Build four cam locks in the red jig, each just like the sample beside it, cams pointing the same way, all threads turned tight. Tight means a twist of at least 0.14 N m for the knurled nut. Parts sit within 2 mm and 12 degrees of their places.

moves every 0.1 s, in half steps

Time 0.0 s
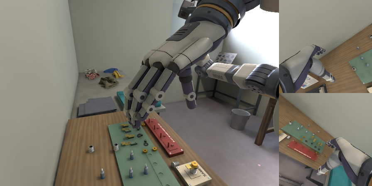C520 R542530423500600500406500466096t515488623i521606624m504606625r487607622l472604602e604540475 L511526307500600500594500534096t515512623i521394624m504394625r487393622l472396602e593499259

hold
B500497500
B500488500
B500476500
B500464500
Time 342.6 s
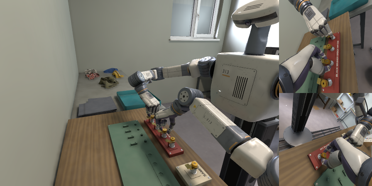C520 R519598428500600500581500441012t512528624i516565625m506544565r490542558l478541553e535557512 L531598394500600499581500441013t516473624i515434625m507456568r490459560l478460554e582571306

Lm499500504l500500504
Rm500500502r500499502l501500501 L500500500t499500500m499499503r500499504l500500503
Li499500500m500500502l500500502
Rt501499501m500500502r500499503l501500502 Lm500500502r500500502
Rt502499501i499500500m500500507r500499506l500499504 Lt500499500i500501500m500501503r500501502l501501502
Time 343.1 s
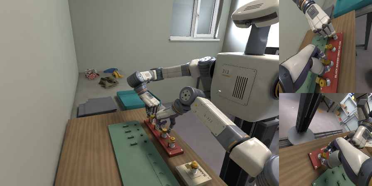C520 R519598428500600500583500445012t513527624i516566625m507543568r490541561l479540556e533558509 L531598394500600500583500445013t515473624i515433625m506456572r490459564l478460559e582572307

Rt502504500i500496500l500499505 Lt500495500i501505500
Rt501505500i500496500
R500498500500504500500t500505500i500495500 L500500500500504500500t500495500i500505500m500500501
R500500500500510500500t500504500i499500500 L500500500500510500500t500498500
R500500500500516500500t500504500 L500500500500516500500t500495498i500506498m500500499l500500499
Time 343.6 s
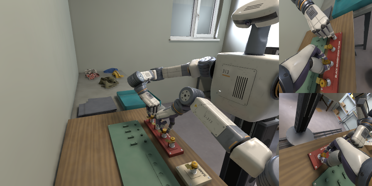C520 R519598428500600500581500441007t515532625i515564626m507543574r490540566l478539560e534558510 L531598394500600500581500441007t515469625i515437626m506457574r490460566l479461560e582572306

R500500500500524500500t501505498i501493498m500500499l500500499e511490520 L500500500500524500500t501490496i502511496m500500497r500500497l500500497
R500500500500528500500t501511496i502485495m500500497r500500497l501500497 L500500500500528500500t501486495i502514495l501500497
R500500500500530500500t502517493i504478492 L500500500500530500500m500500497r500500497
R502500501500530500500t502519494m500500497r500500497l501501497 L500500500500530500500t500486496i502514495m500500497r500500497l501499497
R502500501500530500500i503482493m500500497r500500497l501500497 L500498500500530500500m500500497
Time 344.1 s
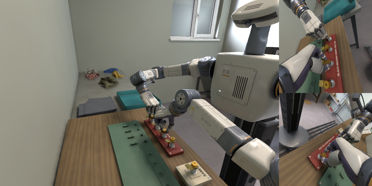C520 R519598428500600500564500423004t515533624i516560625m507543571r490540563l479540556e537556515 L531598394500600500564500423005t517467624i515439625m506456570r490460561l479461555e583570305

R500500500500530500500m500500497r500500497l500500498 L500498500500530500500t498493498i501508497m500500497r500500497
R500500500500530500500t503519493m500500497r500500497l500500498 L500500500500530500500t498491498i502510497m500500497r500499497l500500498
R500500500498528501500 L500500500500530500500t497489497i502513496m500500497l500500498
R500500500498528501500m500500497r500501497l500501498 L500500500500528500500t498487496i503515495m500500497r500499497l500500498
R498498499500524500500 L501500502500524500500t498485495i503517494m500500497l500499498
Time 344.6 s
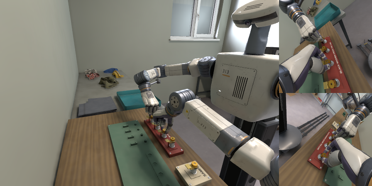C520 R519598428500600500543500410004t512533624i516560625m507544567r491540559l479540553e541555520 L530598394499600500543500410005t517467624i515438625m507456565r490459557l479460552e582568304

R498498499500522500500t506519494i503483494m500500497l500501498 L501500502500522500500t498483494i503519493r500499498
R498500499500516500500m500500497r499501498 L502500501500516500500t498482494m500499498l500499499
Lr499498499l500499499
Rt507519493m500501498r499501499l500501499 Li504519493
hold
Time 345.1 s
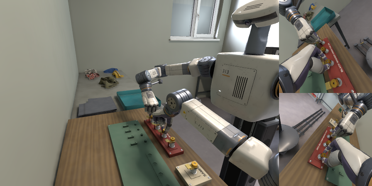C520 R519598428500600500535500406005t512533624i517560625m507544563r490542556l478541551e543554522 L530598394499600500535500406004t515466624i516439625m507455563r490457556l478458551e581568305

Rt508519493r500502499
L503500503
hold
hold
R500500500500498500500t505513496i501489496 L504500501501498498500t500490497i501513496
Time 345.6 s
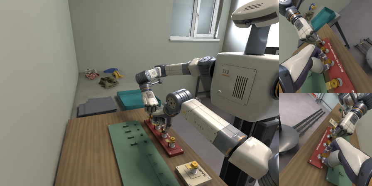C520 R519598428500600500535500406005t513533624i517560625m507545562r490543556l478542551e543554522 L530598394499600500535500407004t515466624i517439625m507455563r490457556l478458551e581568305

R500500500500496500500t501503499i500497499 L504500501501496498500t500498499i500503499e499494498
R500500500500488500500t500498500i500502500 L504500501501488498500t500502500i500498500
R500500500500482500500t500497500i500503500 L504500501500482500500t500503500i500496500
R500500500500486500500t500497500i500503500 L502500501500486500500t500503500
hold
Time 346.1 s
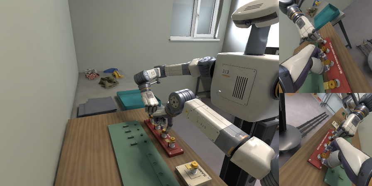C520 R519598428500600500544500410010t512529624i516564625m507545562r490543556l478542551e541555521 L530598394500600500544500410010t515470624i517435625m507455563r490457556l478458551e582567304

Rt501498500i500502500m500499503r500499502l500499501
R500500500t502498500i499502500m500499506r500496504l501497503 Lt500502500m500501505r500502504l500501503
Rr500499505l500499504 Lt500503500i499499500m500501506r500501504
Rt502504501i499497501m499500509r500499509l501499508 Lt501496500i499504500m500501511r500502510l501502509
Rt501504500r500500507 L502500501t501496500i499504500
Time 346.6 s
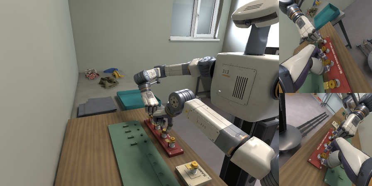C520 R519598428500600500544500410010t514529624i515565626m506543571r490540564l479539558e541555520 L530598394500600500544500410008t515470624i516436626m507457572r490459563l478461557e582567304

R500500500500504500500t501504501i500495500 L502500501500504500500i499505500l501501505
R500500500500508500500t501504500i501492499l500500501 L500500500500508500500t500501500i500502499r500500501
R499500502500516500500t501500500i500496499 L500500500500514500500t500495499i501507498m500500499r500500499l500500499
R499500502500522500500t501507497i501491497m500500499r500500499l500500499 L500500500500522500500t501489497i502511496m500500497r500500497l500500497
R500500500500528500500t502515495i503485495m500500497r500500497l500500497 L499500502500528500500t501485496i502513496l501500497
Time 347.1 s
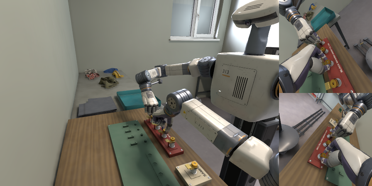C520 R519598428500600500533500406007t514530624i515561626m506544574r490540566l479539559e543554522 L531598394500600500533500406005t515468624i516439625m507456573r490460564l479461558e581567305

R500500500500530500500t503521493i504480492l501500497 L499500502500530500500m500500497r500500497
R502498501500530500500m500500497r500500497 L499500502500530500500i502513496m500500497r500500497l501499497
R502498501500530500500t503514496i501487495m500500497r500500497l501501498e514482518 L500500500500530500500t501490497i502510497m500500497
R502500501500530500500t504515496i500485495m500500497l501500498 L502500501498530499500t500493498i501507498m500500497r500500497l500500498
R500500500499530502500t506518494i501484494m500500497r500500497l500500498 L502500501498530499500m500500497r500499497l500500498
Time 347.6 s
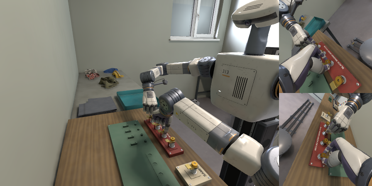C520 R519598428500600500507500400005t511532624i516559625m506544569r490540561l479540555e546551526 L530598395500600499507499400005t516468624i515439625m507456568r490460560l479460554e578567307

R502498501499530502500t507520493i502482493m500500497r500500497l500500498 L502500501500530500500m500500497l500500498
R502498501500528500500t508520493m500500497l500500498 L500500500500528500500m500500497r500499497l500499498
R502500501500524500500m500500497r500501497l500501498 L500500500500524500500
R502500501500522500500t509519494m500500497l500501498 L502500501500522500500t497492497i501509497m500500497r500499498l500499499
R504498501500516500500 L502498501500516500500t497489497i502511497m500499498l500499499
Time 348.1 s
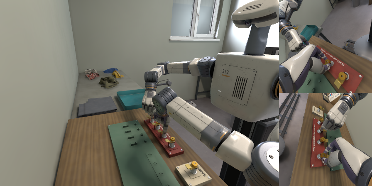C520 R519598428500600500486500401004t511532624i516559625m506544564r490541557l479541552e549550529 L530598395499600500486500401005t517468624i515439625m507456564r490458557l478459552e576566311

Rm500501498r500501499l500501499 Lt497488496i502513496r500499499
Lt497486495i502515495r500499499
L502500501t497484494i503517494
Rt510519493r499501499 Lt497482494i503518493
L502500501500502500500t497483494
hold
Rt505510497i501491497 L502500501500500500500t498491497i501509497
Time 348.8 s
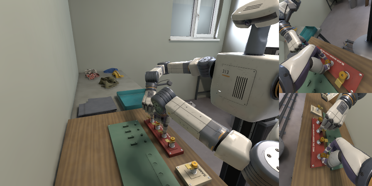C520 R519598428500600500484500401005t512532624i516559625m506545563r490542556l478542551e549550529 L530598395500600500483500401005t517467624i515439625m507455563r490457556l478459551e575566311

R504500499500498500500t499500500i500499500r501500500 L502500501500498500500t500499500i500499500
R504500501500480500500t499498500i500502500 L502500501500480500500t500502500i500498500
R502500501500450500500t500496500i499504500 L502500501500450500500t500504500i500497500
R498500499502426501500t502496500i499506499m500500502r500499502l500499501 L500500500500426500500
R498500499500418500500t503497501i500506500m500501504r500497503l500500503 L499500498500418500500i500498500
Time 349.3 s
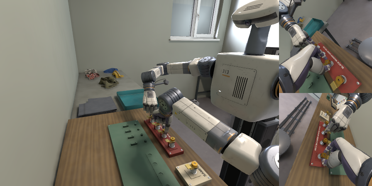C520 R519598428500600500513500401012t511528624i515564625m506545563r491542557l478541552e546552526 L531598395500600499513499401010t517471624i515436625m507455563r490457556l478459551e579567307

R500500500500416500500t503499501i500503500m500500505r499499506l500499503 L499500498500416500500t499501500i500498500m500501504r500502503l501502502
R500500500500416500500m500497506r499499504l501497504 L500500500500416500500t499501500m500500506r500502506l501502505
R500498500500434500500t502500500m500498506r500500503l501498504 L501498502502434501500t498502500m499500506
R498498499500464500500t501500500r500500502 L500498500502464501500m499500504
Rm500501503r500500502 Lr500500502l500500502
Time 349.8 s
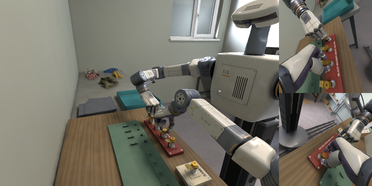C520 R519598428500600499566500425014t515527625i515567625m506543572r490540563l479539557e537556516 L531598394500600500566500425013t516473624i515433625m506456570r490459562l479461556e582568304

R500500500m500500502r500500502l500500502 Lm500500502r500500502
Rm500500502r500500502 Lm500500502r500500502l500500502
Rt500506500i500495500r500500502 Lt500497500i500504500m500500504r500500503l500500503
L500502500
R500502500500502500500t500506500i500495500 L500502500500502500500i500504500
